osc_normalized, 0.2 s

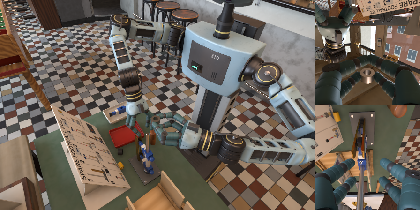R 477 -15 249, 8 42 -91, -98 18 0, 42, tips 19 -29 131, 19 29 131, -19 29 131, -19 -29 131. L 509 99 406, 42 -91 0, 91 42 0, 0, tips 19 6 126, 19 -4 124, -19 -17 130, -19 17 130. Base. Camera 768 351 847, -51 -50 -70, -72 69 3

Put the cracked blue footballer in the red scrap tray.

[0.033, 0.024, -0.018, 0.049, -0.001, 0.021, 0.25, 0.000, 0.000, 0.000, 0.000, 0.000, 0.000, 0.000, 0.000, 0.000, 0.000, 0.000, 0.000, 0.004, 0.017, 0.002, 0.049, -0.099, 0.000, 1.00, 0.001, 0.076, 0.048, 0.000, -0.103, 0.078, 0.000, -0.094, 0.086, 0.000, 0.095, 0.087, 0.000, 0.000, 0.000]
